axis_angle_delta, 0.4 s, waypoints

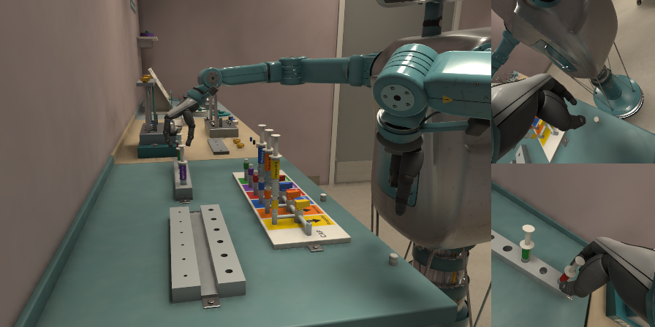R 657 -347 84, -2 24 -97, 100 10 0, 22, tips 15 21 124, 15 73 125, 6 43 74. L 267 273 113, 0 0 -100, 41 91 0, 16, tips 15 -25 125, 16 -69 125, 6 -43 74. Base. Camera 573 833 335, -10 -96 -26, -99 10 0

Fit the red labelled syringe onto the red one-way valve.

right position: 0.0 0.0 0.0; gripper: 1.5; thumb: 0.0 0.5 0.0; index: 0.0 -0.7 0.0; middle: 0.0 0.1 0.0
left position: 0.0 0.0 0.0; gripper: 1.6; thumb: 0.0 0.0 0.0; index: 0.0 0.1 -0.1; middle: 0.0 0.0 0.0
base: 0.0 0.0 0.0
